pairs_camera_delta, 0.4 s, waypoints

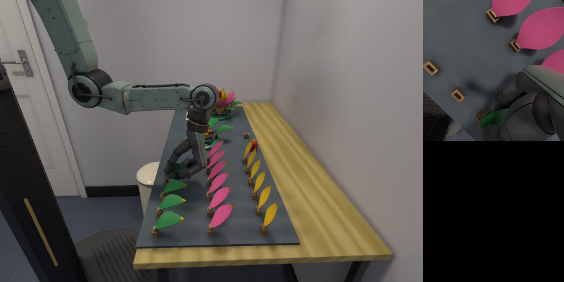R -128 95 761, -78 63 7, 59 67 45, 0, tips 20 46 149, 31 63 150, 8 62 150, -13 49 73. Base. Camera 509, 0 -88 -47

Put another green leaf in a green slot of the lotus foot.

position x=+1 y=-18 z=-6 rotation rx=+0.2 ry=-1.3 rz=-1.8 thumb thumb_x=+0 thumb_y=+8 thumb_z=-2 index index_x=-1 index_y=-4 index_z=-1 middle middle_x=+0 middle_y=-4 middle_z=-2 ring ring_x=+0 ring_y=+1 ring_z=-5 | base forward=+0 left=+0 turn_left=+0.0
